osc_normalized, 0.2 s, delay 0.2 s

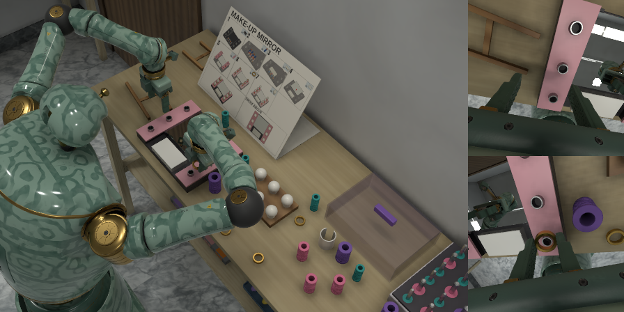R 480 -73 87, 0 23 -97, 0 -97 -23, 30. L 515 189 105, -1 -1 -100, 1 -100 1, 70. Base. Camera -54 -940 1438, 37 48 -79, 79 -61 0

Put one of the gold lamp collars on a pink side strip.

[-0.003, 0.006, -0.004, 0.000, 0.000, 0.000, 0.60, 0.000, 0.000, 0.000, 0.000, 0.000, 0.000, -0.27, 0.000, 0.000, 0.000]
